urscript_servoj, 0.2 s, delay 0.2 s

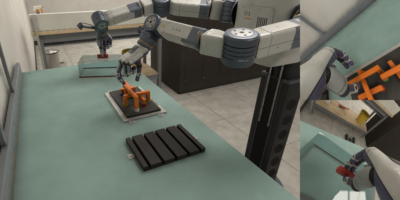R joints 98 38 -124 39 -98 89 -70, 639 -563 107, 0 0 -100, -34 -94 0, 13, tips 15 34 124, 24 62 126, 6 62 125, -10 40 66, -21 39 59. L joints 83 2 -82 73 45 -82 72, 645 -87 127, 1 -1 -100, -100 -3 -1, 44, tips 15 -17 124, 23 -76 125, 6 -76 125, -10 -40 66, -21 -39 60. Torso joints 697. Base. Camera 922 747 470, -36 -82 -44, -92 40 -1
servoj([1.7055, 0.6594, -2.1607, 0.6769, -1.7181, 1.5548, -1.2192]) # right
rq_move(220) # right
set_thumb([0.015, 0.034, 0.124]) # right
set_index([0.024, 0.062, 0.126]) # right
set_middle([0.006, 0.062, 0.125]) # right
set_ring([-0.010, 0.040, 0.066]) # right
set_little([-0.021, 0.039, 0.059]) # right
servoj([1.4419, 0.0407, -1.4297, 1.2689, 0.7924, -1.4369, 1.2561]) # left
rq_move(138) # left
set_thumb([0.015, -0.017, 0.124]) # left
set_index([0.023, -0.076, 0.125]) # left
set_middle([0.006, -0.076, 0.125]) # left
set_ring([-0.010, -0.040, 0.066]) # left
set_little([-0.021, -0.039, 0.060]) # left
set_torso([0.697])
set_base([0.000, 0.000, 0.0000])

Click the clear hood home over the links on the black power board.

servoj([1.7123, 0.6603, -2.1602, 0.6784, -1.7177, 1.5606, -1.2230]) # right
rq_move(255) # right
set_thumb([0.016, 0.051, 0.118]) # right
set_index([0.022, 0.051, 0.122]) # right
set_middle([0.006, 0.052, 0.121]) # right
set_ring([-0.010, 0.040, 0.061]) # right
set_little([-0.020, 0.039, 0.054]) # right
servoj([1.4398, 0.0571, -1.4284, 1.2907, 0.7937, -1.4363, 1.2520]) # left
rq_move(137) # left
set_middle([0.006, -0.077, 0.126]) # left
set_base([0.000, 0.000, -0.0004])
